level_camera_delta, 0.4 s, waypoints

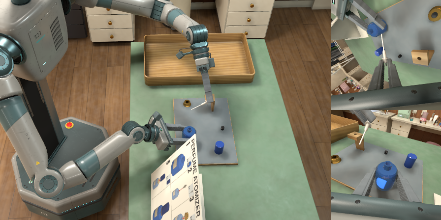R 108 1296 929, 83 47 29, 33 0 -94, 55. L 185 1195 1031, 21 70 -68, 15 67 73, 11. Base. Camera 1342, 1 77 63, 100 -1 0

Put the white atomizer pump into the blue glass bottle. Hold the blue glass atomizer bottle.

R500501500500500500490 L472478464492531454489
